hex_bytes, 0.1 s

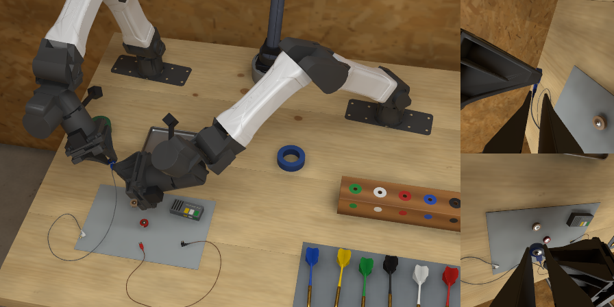R -280 1073 900, 41 86 -31, 91 -37 17, 17. L -257 1077 874, -91 39 12, 39 92 0, 15. Camera 1172, -2 76 64, 100 3 0

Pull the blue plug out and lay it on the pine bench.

800800800800800800E958137F382E800800800CCB
